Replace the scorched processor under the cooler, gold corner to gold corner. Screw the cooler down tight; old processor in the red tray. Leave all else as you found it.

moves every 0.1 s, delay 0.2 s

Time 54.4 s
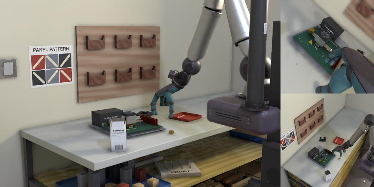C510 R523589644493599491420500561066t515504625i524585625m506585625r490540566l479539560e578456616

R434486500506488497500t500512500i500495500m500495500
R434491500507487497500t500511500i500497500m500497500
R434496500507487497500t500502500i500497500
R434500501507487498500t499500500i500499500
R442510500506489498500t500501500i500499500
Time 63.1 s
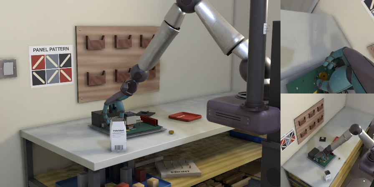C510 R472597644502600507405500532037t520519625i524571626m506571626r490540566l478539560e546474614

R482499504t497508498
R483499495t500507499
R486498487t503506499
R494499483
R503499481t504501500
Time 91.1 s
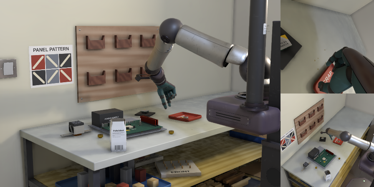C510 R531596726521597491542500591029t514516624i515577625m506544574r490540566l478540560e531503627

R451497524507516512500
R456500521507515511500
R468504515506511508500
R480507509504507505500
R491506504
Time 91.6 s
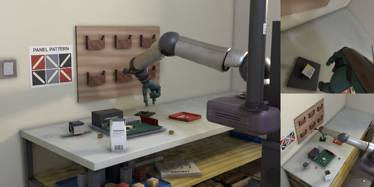C510 R510595736503600498562500579029t514516624i515577625m506544574r490540566l478540560e531516636

R497504502
hold
R501500500
hold
hold
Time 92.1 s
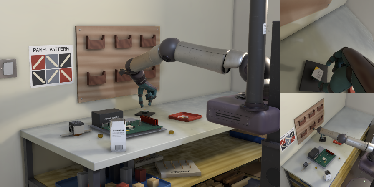C510 R506598738501600500565500576029t514516624i515577625m506544574r490540566l478540560e532522640

R501501500
R500504501
R499508503
R498511504
R499513503
R500515502
R501513500
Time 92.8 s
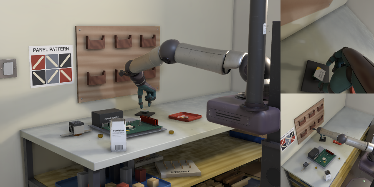C510 R505600739501600500565500576029t514516624i515577625m506544574r490540566l478540560e532524641

R501510500
hold
hold
hold
hold
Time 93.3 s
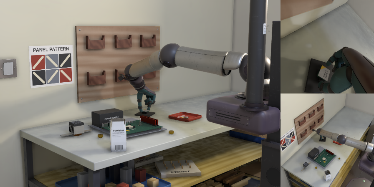C510 R505605739501600500565500576029t514516624i515577625m506544574r490540566l478540560e533528643

Rt500505500i500495500
R502500499
Rt500505500i500495500
Rt500505500i500495500
Ri500495500
Rt500504500i500495500
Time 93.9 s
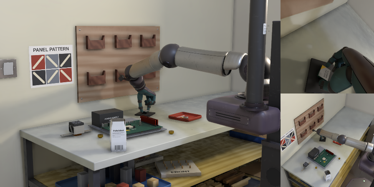C510 R505605739501600500565500576022t515521624i515572625m506544574r490540566l478540560e533528642

Rt500501500i500498500
Rt501506499i501495499m500500499r500500499l501500499
Rt501510498i501491498m500500497r500500497l500500497
Rt501512497i501489497l501500497
R502497500i501489497m500500497r500500497
R502494500t501512497i502488497m500500497r500500497l501501498
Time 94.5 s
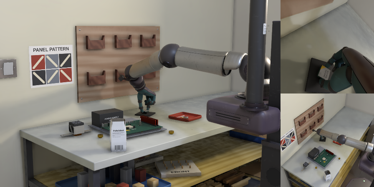C510 R505605739501600500565500576018t515524625i515569626m506544574r490540566l479540559e533528642

R502488500m500500497r500500497l500500498
R501482499m500500497r500500497l500500498
R500478495500496501500m500500497r500500497l500500498
R499478488500489501500
R497480481500482500500m500500497r500501497l500501498
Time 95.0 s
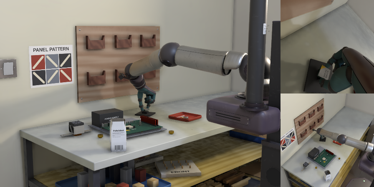C510 R505602739500600500565500576017t515525624i516568625m507544568r490540561l479540555e533526642

R496485475500477500500
R496489473500476500500
R496492473500475500500m500501498r499501499l500501499
R496494473500475500500
R496494473500475500500
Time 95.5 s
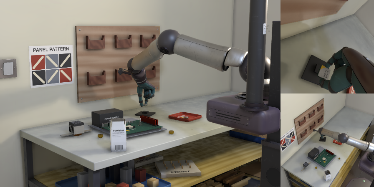C510 R504596734500600500549500587017t515525624i516568625m507544564r490541557l479541552e530512632

R496494473500475500500r500501499l500500499
R496493473500475500500
R496494474500475500500
R496494473500475500500
R496494473500475500500
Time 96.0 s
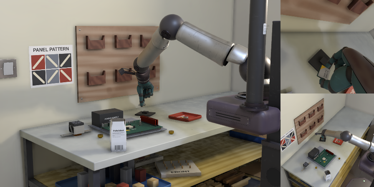C510 R502593722500600500514500599017t515525624i516568625m507545563r490542556l478542551e532498623

R496494473500475500500
R496494474500475500500
R496494474500475501500
R496493474500475501500
R496493474500475501500
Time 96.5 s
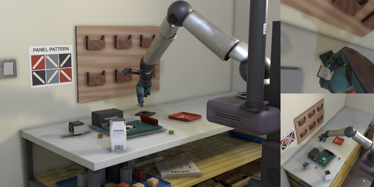C510 R499591712501600500479500598017t515525624i516568625m507545563r490542556l478542551e540486622

R495493474500474500500
R495493473500474500500
R495493473499475500500
R496493473499475500500
R496493474499475501500
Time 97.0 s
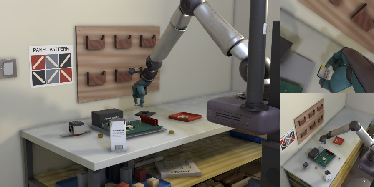C510 R497589701500600501446500584017t515525624i516568625m507545563r490542556l478542551e553476629

R496494474500475501500
R495493474500475501500
R495493474500475500500
R495493474500475500500
R496494474499475500500
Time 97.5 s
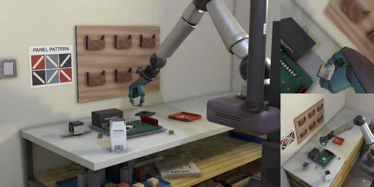C510 R495587691500600500421500561017t515525624i516568625m507545563r490542556l478542551e568472639

R496495473499474501500
R496495474499474501500
R496496474500475501500
R496498474500475501500
R496501473500475500500
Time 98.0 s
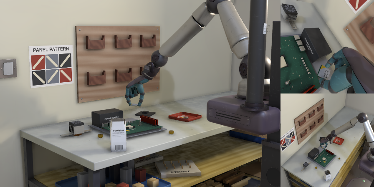C510 R493585680501600500405501530017t515525624i516568625m507545563r490542556l478542551e581475651

R495503474499475500500
R495504474499475500500
R496504474499475500500
R496504473500475501500
R496504474500475501500
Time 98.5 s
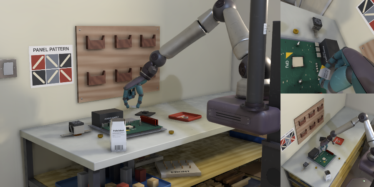C510 R491586670501600500400501496017t515525624i516568625m507545563r490542556l478542551e589483661

R496506474500475501500
R496507474500475500500
R496511474500475500500
R496518475500476500500
R497524479499480500500
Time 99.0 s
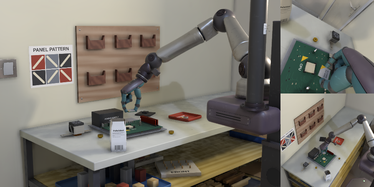C510 R489588661500600500406500465017t515525624i516568625m507545563r490542556l478542551e590494668

R498528486
R499525492500493500500
R500520497t502512497i501488497r500501500
R501512499
R501507499500500500500
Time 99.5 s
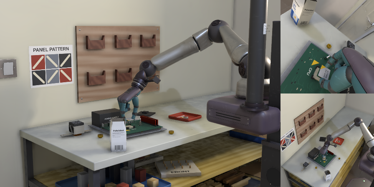C510 R487597652500600500419500441017t515525624i516568625m507545563r490542556l478542551e586505672

hold
hold
hold
hold
R501500501500499501500
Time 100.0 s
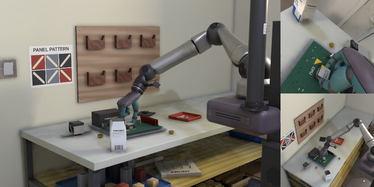C510 R487601652500600500420500440017t516525624i515568625m507545563r490543556l478542551e585507673

R501501501499498501500
R501503502499497501500
R501504501
R501504500
R501503500
Rt500512498
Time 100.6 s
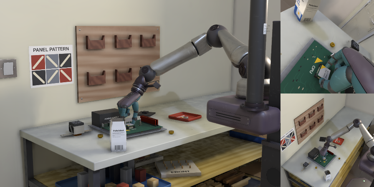C510 R487602653499600499422499438017t516525624i515568625m507545563r490543556l478542551e585509674

hold
hold
hold
Rt500509498i501491498
Rt500503499i500497499
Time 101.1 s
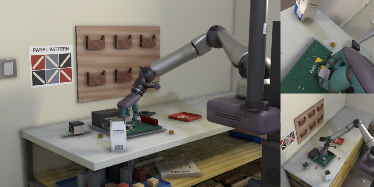C510 R487603653499600499422499438017t515525625i515568625m507545563r490543556l478542551e585510674

Rt500499500i500501500
Rt500497500i500503500
Rt500495500i500505500
Rt500492500i500508500m500499505r500498503l500498504
Rt500494500i501506500m500499506r500499503l500499503
Rt500497500i501503500m500500506r500498506l501498506
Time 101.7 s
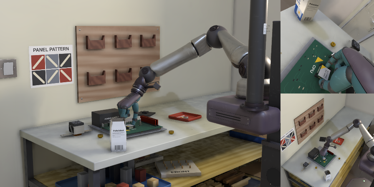C510 R487603653499600499422499438022t515522624i515572625m507545563r490543556l478542551e585510674

Rm500500506r500499504l501500503
Rm500500505l500500503
Rr500500502l500500502
R501494499m500500502r500500502
R501487499r500500502
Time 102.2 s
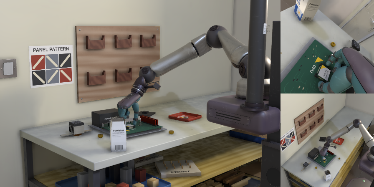C510 R487603653499600499422499438030t515516624i515578625m507544572r490541562l478540557e585510674

R501476499r500500502l501500501
R501468500
R501468499l500500501
R501473500r500499501
R502484499
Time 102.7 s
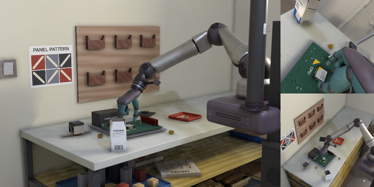C510 R487597653499600499422499438030t515516624i515578625m507544574r490541565l479540559e586506673

hold
hold
R501498500
hold
hold
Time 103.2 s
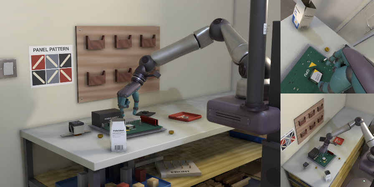C510 R487590652499600499422499438030t515516624i515578625m507544574r490540566l478539559e587503672

Rt500499500i500501500m500500501
Rt500493501i501508502m499501512
Rt500483501i504515502m498511533
Rt500476499i507523499m499541547
Rt500479498i506520497m500554538
Ri505513497m502549517
Ri502505499m502528502
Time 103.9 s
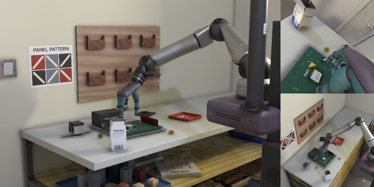C510 R487590653499600499422499438049t515505626i518589627m505548598r490540566l478539559e587502672

Rm501512499
hold
hold
hold
hold
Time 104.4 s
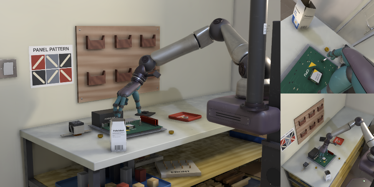C510 R487590653499600499422499438096t515488623i524606624m507606625r490540566l478539559e587502672

R496497498500504500500t500515501i500486501m500489500
R491496497500508500500t500517501i500485501m500488500
R484495496500514500500t500515501i500487501m500489500
R478496495500519500500t500505500i500496500m500488500
R474497494500522500500t500505500i500495500m500490500
R472498494501524500500t500503500i500497500m500495500
R472498494501524500500i500496500m500498500
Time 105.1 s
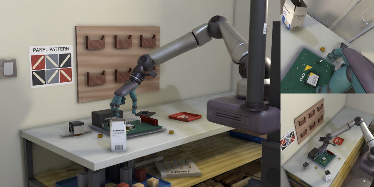C510 R483589652500600499415499448071t515505624i523590626m506592626r490540566l478539559e584499669

R472498494501524501500t500504500i500499500m500498500
R472498494500524501500t500501500i500498500m500499500
R472498494500524501500t500504500m500497500l501500500
R472498494500524500500t500499500m500500499
R473498494501524500500
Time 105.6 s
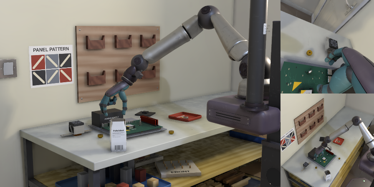C510 R471589649500600500402500478061t515510624i523586626m506585626r490540566l478539559e571488658

R473498494501524500500m500501500
R472497494501524501500
R472497494501524501500
R472497494501524501500
R472497494501525500500
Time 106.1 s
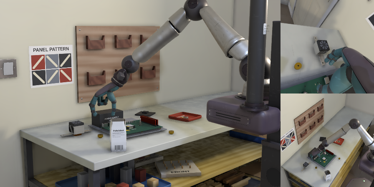C510 R460589647500600500401500512061t515509624i523585626m506585625r490540566l479540559e555480638

R472497494501525500500
R472497494500524500500
R472497494500524500500
R472497495500524500500
R472499494501524500500
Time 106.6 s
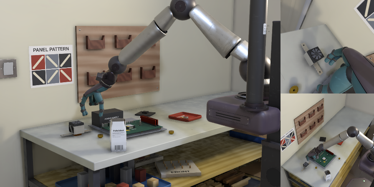C510 R448589645500600500410500544061t515509624i523585626m506585625r490540566l479540559e540481613

R472500494501524500500
R473502493501523500500
R478505494501520500500
R485508495501514500500
R492507497500509501500
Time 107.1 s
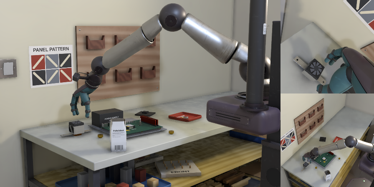C510 R437589643500600500427501568061t515509624i523585626m506585625r490540566l479540559e529492596

R497503499500504501500
R500501500
hold
hold
R502501500
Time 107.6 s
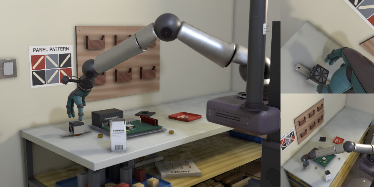C510 R432591642500600500439500579061t515509624i523585626m506585625r490540566l479540559e525500592

R502505500
R502511500
R502516500500499500500
R502520500
R502521500
R502517500
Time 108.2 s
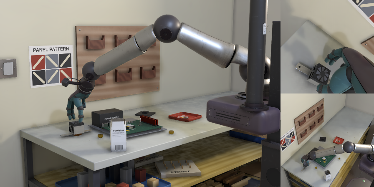C510 R432594642500600500439500579061t515509624i523585626m506585625r490540566l479540559e524501592

R502512500
R501506499
hold
R501500499
hold
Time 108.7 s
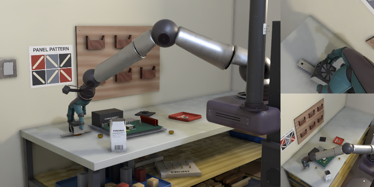C510 R432601642500600500439500579061t515509624i523585626m506585625r490540566l479540559e523505592

hold
Rt500505500i500496500m500495500
hold
Rt500505500i500496500m500495500
Rt500504500i500496500m500495500
Rt500504500i500495500m500495500
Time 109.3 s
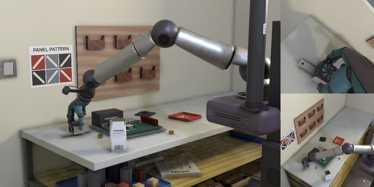C510 R432601642500600500439500579053t515513624i523582626m506581625r490540566l479540559e523505592

Rt500504500i500495500m500495500
Rt500504500i500494500m500499500
Rt499500500i500499500m500499500
Rt500508499i500497499m500496499r500501499
Rt501516497i499493498m500492497r500500497l500500497
